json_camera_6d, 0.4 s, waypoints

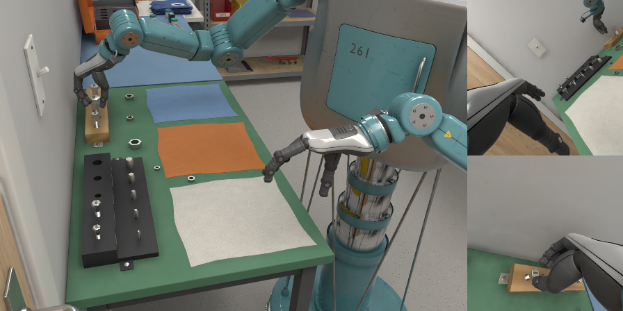R -361 -139 1144, -3 85 53, -97 -16 21, 29, tips 15 25 124, 21 69 126, 4 69 125. L 112 46 775, -45 79 42, 88 30 37, 96, tips 15 12 123, 21 -106 124, 4 -106 125. Base. Camera 1430, 4 -85 -53
{"right": {"position": [-0.361, -0.139, 1.144], "rotation": [-0.260, 0.504, -0.824, -0.965, -0.162, 0.206], "gripper": 0.029, "thumb": [0.015, 0.025, 0.124], "index": [0.021, 0.069, 0.126], "middle": [0.004, 0.069, 0.125]}, "left": {"position": [0.112, 0.046, 0.775], "rotation": [-0.160, -0.534, 0.830, 0.880, 0.303, 0.365], "gripper": 0.096, "thumb": [0.015, 0.012, 0.123], "index": [0.021, -0.106, 0.124], "middle": [0.004, -0.106, 0.125]}, "base": [0.000, 0.000, 0.000]}

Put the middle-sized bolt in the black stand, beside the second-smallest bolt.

{"right": {"position": [-0.366, -0.127, 1.157], "rotation": [-0.261, 0.504, -0.823, -0.965, -0.166, 0.205], "gripper": 0.029, "thumb": [0.015, 0.024, 0.124], "index": [0.021, 0.069, 0.126], "middle": [0.004, 0.068, 0.125]}, "left": {"position": [0.112, 0.046, 0.775], "rotation": [-0.160, -0.534, 0.830, 0.880, 0.303, 0.365], "gripper": 0.096, "thumb": [0.015, 0.012, 0.123], "index": [0.021, -0.106, 0.124], "middle": [0.004, -0.106, 0.125]}, "base": [0.000, 0.000, 0.000]}
